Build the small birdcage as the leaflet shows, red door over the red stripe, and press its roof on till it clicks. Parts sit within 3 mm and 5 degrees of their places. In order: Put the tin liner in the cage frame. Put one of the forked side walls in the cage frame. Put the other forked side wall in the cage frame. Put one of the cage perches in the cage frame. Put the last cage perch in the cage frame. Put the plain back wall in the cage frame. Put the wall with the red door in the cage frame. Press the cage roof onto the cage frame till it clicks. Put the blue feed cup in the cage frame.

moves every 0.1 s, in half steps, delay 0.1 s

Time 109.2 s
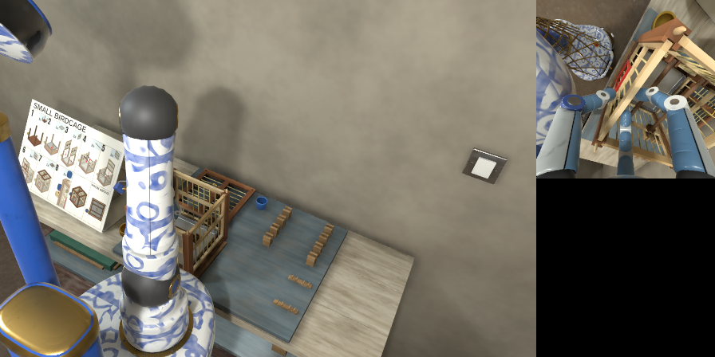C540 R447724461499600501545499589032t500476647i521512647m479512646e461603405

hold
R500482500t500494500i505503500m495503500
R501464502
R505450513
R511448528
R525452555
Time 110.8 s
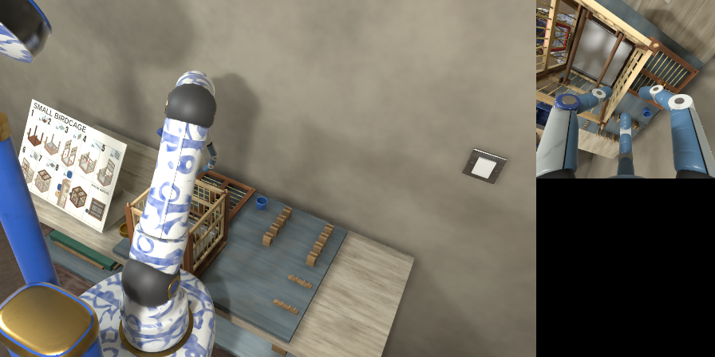C540 R467712508499600499545502589044t500470647i526515647m474515646e474617434

R530562584
R526572577502500499500
R523578572
R521586564
R516590556
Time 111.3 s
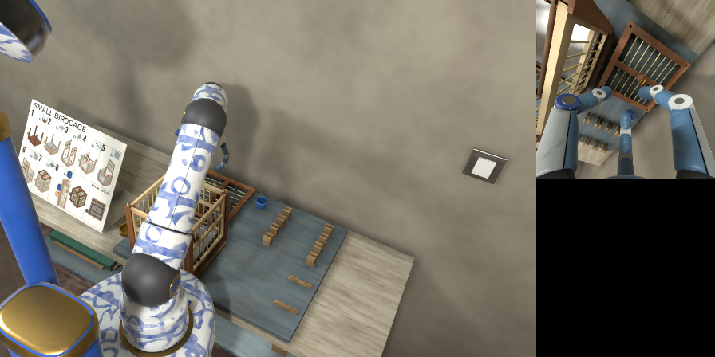C540 R475729529499600498545502589044t500470647i526515647m474515646e478637454

R512586541
R509576527502500499500
R505556513
R501538506
R499518503
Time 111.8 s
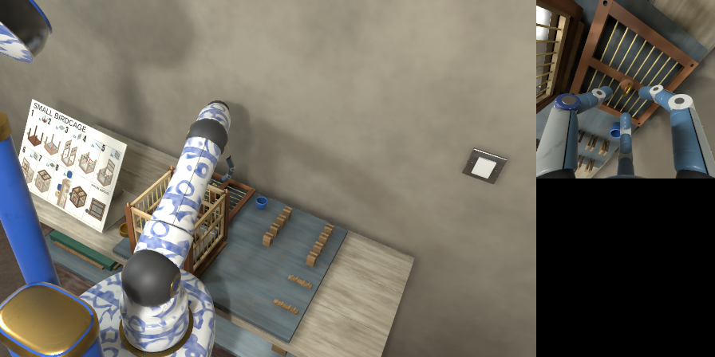C540 R478749538499600498545502589044t500470647i526515647m474515646e478655464

hold
hold
hold
hold
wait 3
R500514500
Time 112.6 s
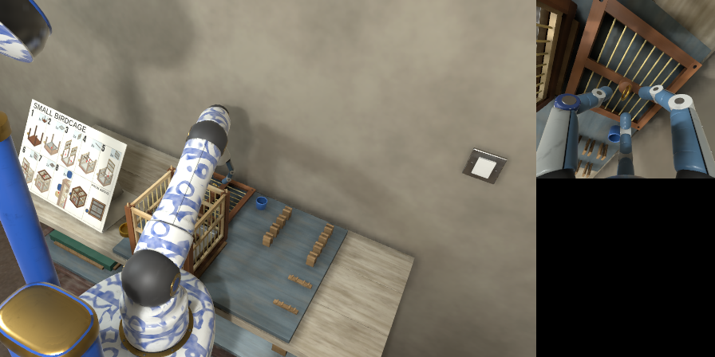C540 R478751539499600499545501589044t500470647i526515647m474515646e478656464

R499528498
R497538499502500499500
R497540499
R500542500
R500538500
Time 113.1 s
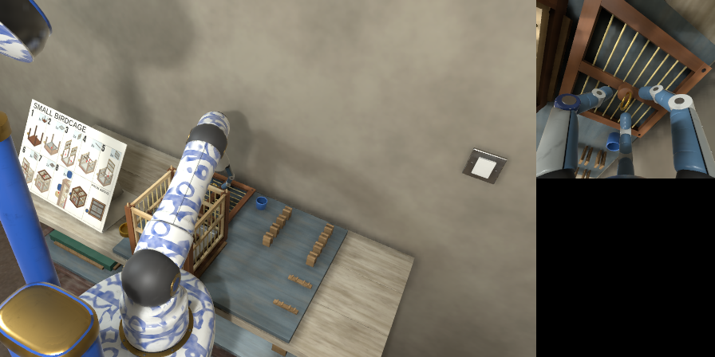C540 R478758538500600499545501589044t500470647i526515647m474515646e478660466

R500528500
R500518500
hold
hold
R500500500
